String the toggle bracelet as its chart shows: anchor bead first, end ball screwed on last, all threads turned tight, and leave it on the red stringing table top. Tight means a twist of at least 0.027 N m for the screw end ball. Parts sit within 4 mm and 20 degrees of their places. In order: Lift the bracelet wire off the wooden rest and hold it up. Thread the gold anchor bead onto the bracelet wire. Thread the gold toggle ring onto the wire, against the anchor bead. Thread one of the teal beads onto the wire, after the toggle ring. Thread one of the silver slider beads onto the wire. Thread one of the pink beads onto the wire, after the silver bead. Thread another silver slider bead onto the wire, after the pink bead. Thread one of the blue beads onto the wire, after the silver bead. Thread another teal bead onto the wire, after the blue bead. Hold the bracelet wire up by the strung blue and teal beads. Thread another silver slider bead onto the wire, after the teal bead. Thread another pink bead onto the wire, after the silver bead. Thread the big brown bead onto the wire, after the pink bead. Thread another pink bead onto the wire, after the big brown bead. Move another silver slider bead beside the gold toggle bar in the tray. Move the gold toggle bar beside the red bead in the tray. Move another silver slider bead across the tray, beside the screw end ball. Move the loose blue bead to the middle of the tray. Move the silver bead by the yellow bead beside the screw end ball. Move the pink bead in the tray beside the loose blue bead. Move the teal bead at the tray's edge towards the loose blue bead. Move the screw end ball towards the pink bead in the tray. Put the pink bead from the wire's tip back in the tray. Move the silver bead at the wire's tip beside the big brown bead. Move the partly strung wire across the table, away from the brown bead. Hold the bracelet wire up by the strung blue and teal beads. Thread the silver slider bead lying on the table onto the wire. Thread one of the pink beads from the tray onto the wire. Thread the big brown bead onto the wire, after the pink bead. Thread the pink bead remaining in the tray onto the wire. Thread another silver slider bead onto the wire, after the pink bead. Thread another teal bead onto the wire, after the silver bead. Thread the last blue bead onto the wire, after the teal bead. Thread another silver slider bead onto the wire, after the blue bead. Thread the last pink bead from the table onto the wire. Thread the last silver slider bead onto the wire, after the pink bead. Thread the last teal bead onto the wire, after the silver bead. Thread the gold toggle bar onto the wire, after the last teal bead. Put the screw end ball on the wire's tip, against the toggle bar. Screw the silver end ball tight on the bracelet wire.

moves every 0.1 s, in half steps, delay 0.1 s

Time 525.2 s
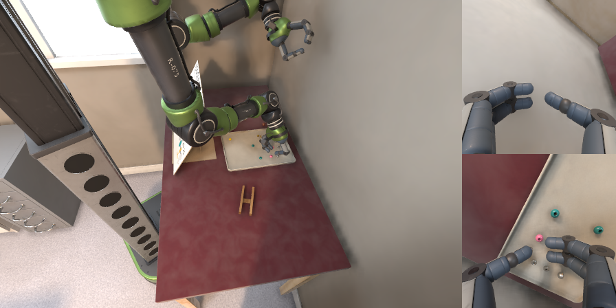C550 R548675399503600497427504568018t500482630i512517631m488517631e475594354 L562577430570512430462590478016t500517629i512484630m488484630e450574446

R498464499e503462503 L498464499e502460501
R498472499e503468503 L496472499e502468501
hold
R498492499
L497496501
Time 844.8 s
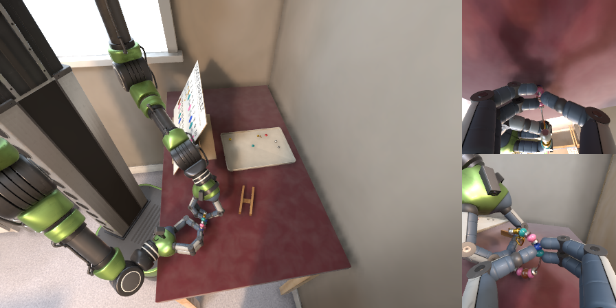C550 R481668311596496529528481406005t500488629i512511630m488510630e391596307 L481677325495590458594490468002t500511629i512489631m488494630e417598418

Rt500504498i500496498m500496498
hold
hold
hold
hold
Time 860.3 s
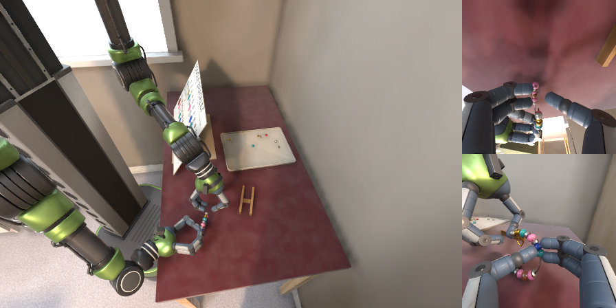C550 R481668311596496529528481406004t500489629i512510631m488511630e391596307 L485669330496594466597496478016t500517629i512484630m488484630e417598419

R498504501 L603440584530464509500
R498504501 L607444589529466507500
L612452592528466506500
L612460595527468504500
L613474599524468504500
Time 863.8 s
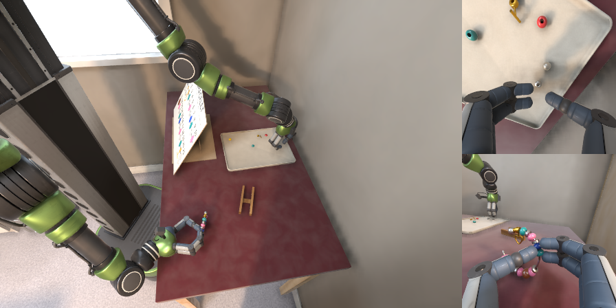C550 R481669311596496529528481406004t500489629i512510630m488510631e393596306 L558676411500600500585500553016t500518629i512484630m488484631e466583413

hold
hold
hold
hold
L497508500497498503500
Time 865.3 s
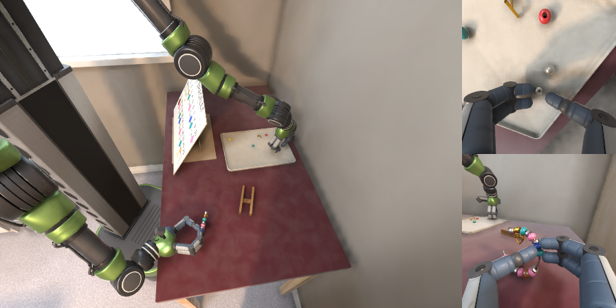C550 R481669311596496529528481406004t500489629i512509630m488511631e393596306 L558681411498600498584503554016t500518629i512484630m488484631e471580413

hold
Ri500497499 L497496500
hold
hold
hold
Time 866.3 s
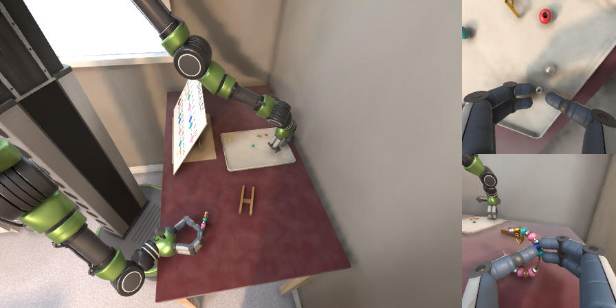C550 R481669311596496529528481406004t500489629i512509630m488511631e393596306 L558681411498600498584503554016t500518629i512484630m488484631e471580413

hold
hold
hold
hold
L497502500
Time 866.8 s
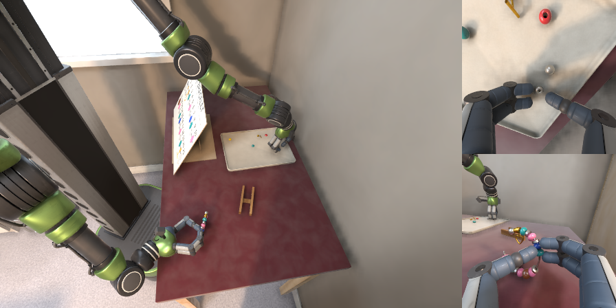C550 R481669311596496529528481406004t500489629i512509630m488511631e393596306 L558681411498600498584503554016t500518629i512484630m488484631e471580413

L497504500t500496500i500504500m500504500
L498504501t500495500i500505500m500505500
L498502501t500495500m500505500
Lt500495500i500505500m500505500
L496500501t500495500i500505500m500505500
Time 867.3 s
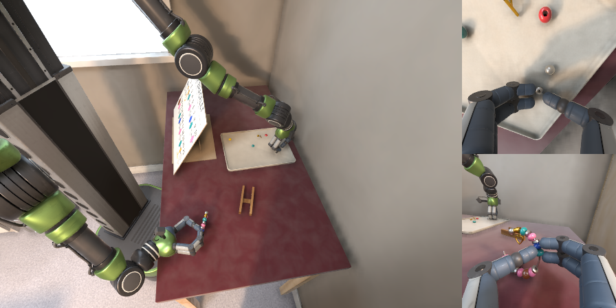C550 R481669311596496529528481406004t500489629i512509630m488511631e393596306 L558682411498600498584503554008t500513629i512488630m488488631e472579412

Li500505500m500505500
Lt500501501i500499500m500505500
Lt500499499i500502499m500500499
Lt500498498i500502498m500500498
hold
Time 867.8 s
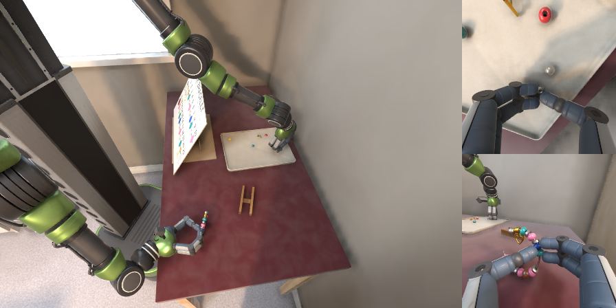C550 R481669311596496529528481406004t500489629i512509630m488511631e393596306 L558682411498600498584503554001t500510629i512490631m488494631e472579412

Lt500497499i500504499m500501500
L498502501m500501500
hold
L497498500i500504498
L496490501
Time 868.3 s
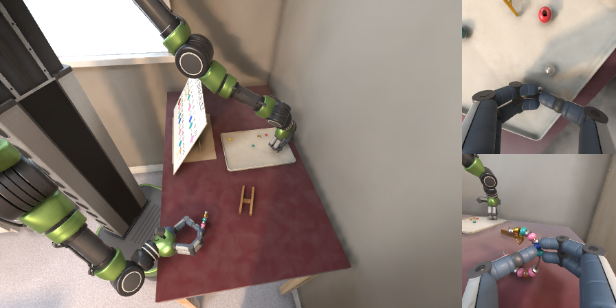C550 R481669311596496529528481406004t500489629i512509630m488511631e393596306 L558682411498600498584503554000t500509628i512490631m488494629e472579412

L496480501
L498470501
L497462500
L497458500
L496468501
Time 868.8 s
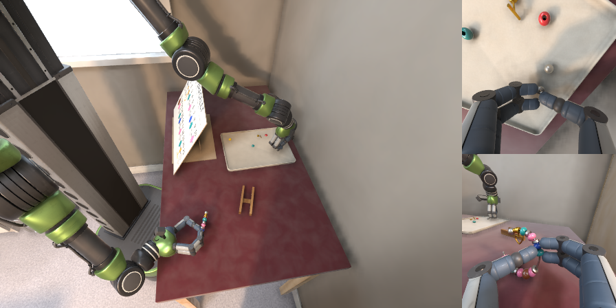C550 R481669311596496529528481406004t500489629i512509630m488511631e393596306 L558679411498600498584503554000t500509629i512490631m488494629e469582413

hold
hold
hold
hold
hold
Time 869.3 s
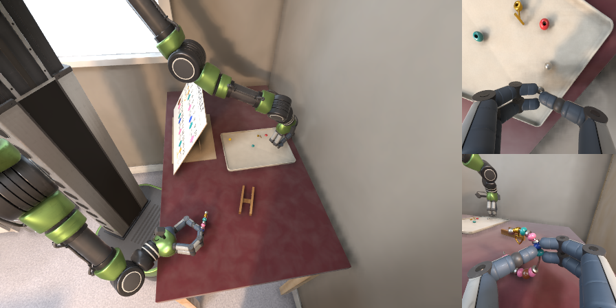C550 R481669311596496529528481406004t500489628i512509630m488511631e393596306 L558675411498600498584503554000t500509629i512490631m488494629e466583413

hold
hold
hold
hold
hold
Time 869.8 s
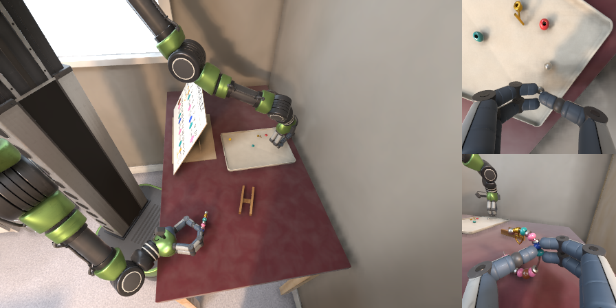C550 R481669311596496529528481406004t500489628i512509630m488511631e393596306 L558675411498600498584503554000t500509629i512490631m488494629e466583413

hold
hold
hold
hold
hold
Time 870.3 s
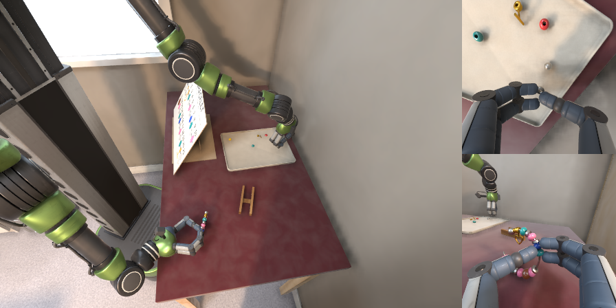C550 R481669311596496529528481406004t500489628i512509630m488511631e393596306 L558675411498600498584503554000t500509629i512490631m488494629e466583413

hold
Rm500493495
hold
hold
hold
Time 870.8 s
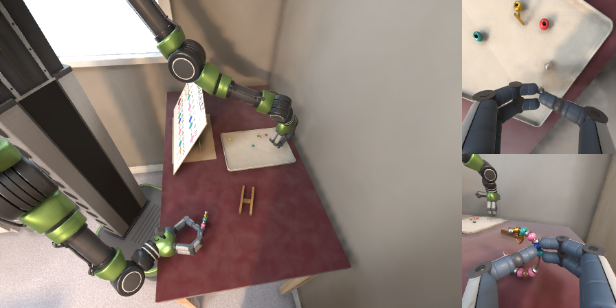C550 R481669311596496529528481406004t500489628i512509630m488511631e393596306 L558675411498600498584503554000t500509629i512490631m488494629e466583413

hold
hold
hold
hold
hold
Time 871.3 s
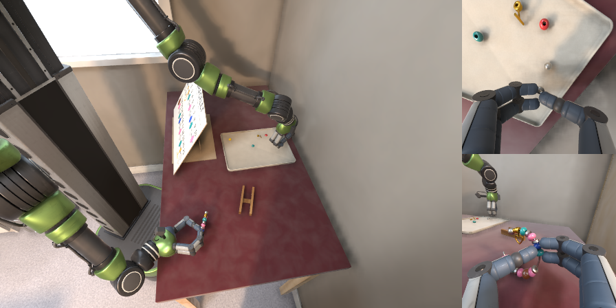C550 R481669311596496529528481406004t500489628i512509630m488511631e393596306 L558675411498600498584503554000t500509629i512490631m488494629e466583413

hold
hold
hold
hold
hold
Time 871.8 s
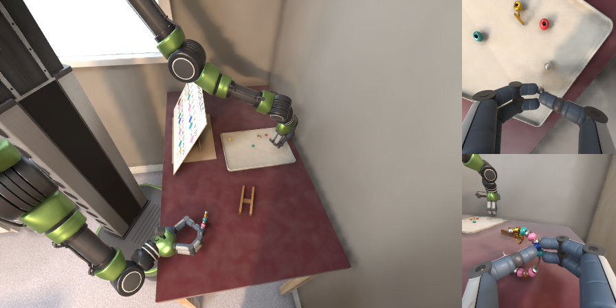C550 R481669311596496529528481406004t500489628i512509630m488511631e393596306 L558675411498600498584503554000t500509629i512490631m488494629e466583413

hold
hold
hold
hold
hold
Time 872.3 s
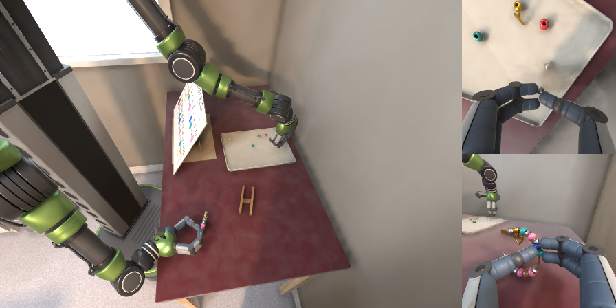C550 R481669311596496529528481406004t500489628i512509630m488511631e393596306 L558675411498600498584503554000t500509629i512490631m488494629e466583413

hold
hold
hold
hold
hold
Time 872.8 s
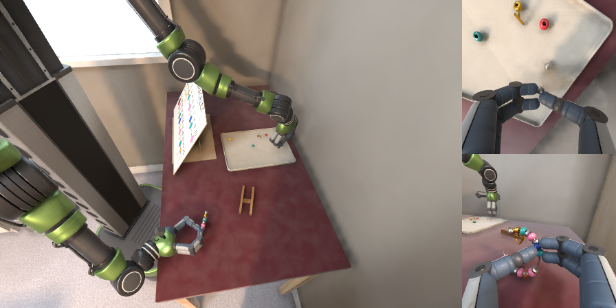C550 R481669311596496529528481406004t500489628i512509630m488511631e393596306 L558675411498600498584503554000t500509629i512490631m488494629e466583413

hold
hold
hold
hold
hold
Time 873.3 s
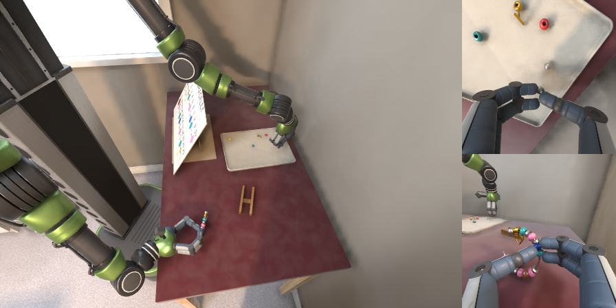C550 R481669311596496529528481406004t500489628i512509630m488511631e393596306 L558675411498600498584503554000t500509629i512490631m488494629e466583413

hold
hold
hold
hold
hold
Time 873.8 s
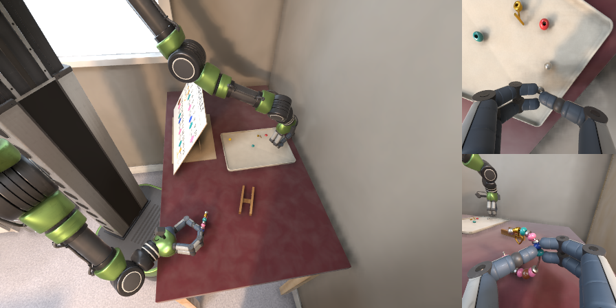C550 R481669311596496529528481406004t500489628i512509630m488511631e393596306 L558675411498600498584503554000t500509629i512490631m488494629e466583413

hold
hold
hold
hold
hold
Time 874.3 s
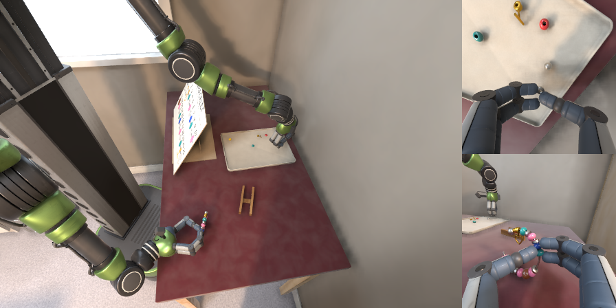C550 R481669311596496529528481406004t500489628i512509630m488511631e393596306 L558675411498600498584503554000t500509629i512490631m488494629e466583413

hold
hold
hold
hold
hold
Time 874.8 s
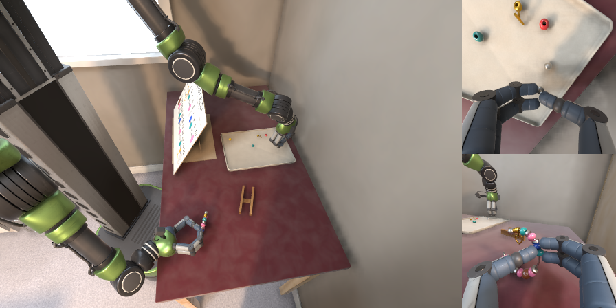C550 R481669311596496529528481406004t500489628i512509630m488511631e393596306 L558675411498600498584503554000t500509629i512490631m488494629e466583413

hold
hold
hold
hold
hold
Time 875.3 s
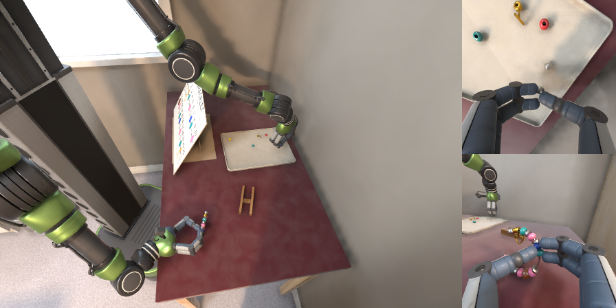C550 R481669311596496529528481406004t500489628i512509630m488511631e393596306 L558675411498600498584503554000t500509629i512490631m488494629e466583413

hold
hold
hold
Rt500503499m500492494
hold
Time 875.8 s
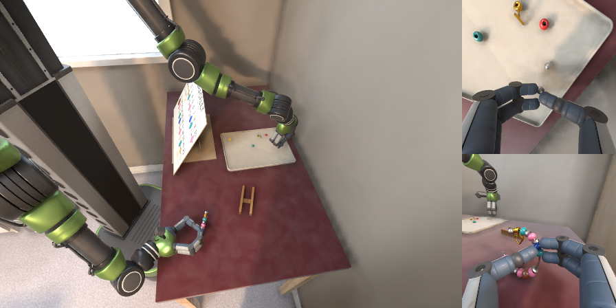C550 R481669311596496529528481406004t500489628i512509630m488511631e393596306 L558675411498600498584503554000t500509629i512490631m488494629e466583413

hold
hold
hold
hold
hold
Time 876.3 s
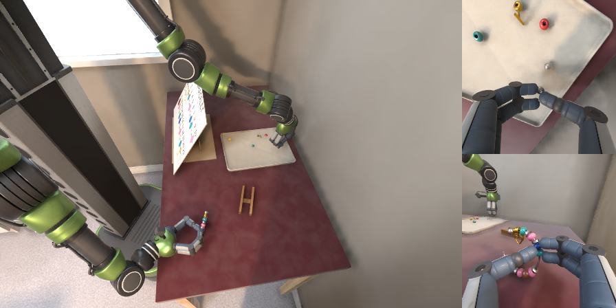C550 R481669311596496529528481406004t500489629i512509630m488510631e393596306 L558675411498600498584503554000t500509629i512490631m488494629e466583413

hold
hold
hold
hold
hold
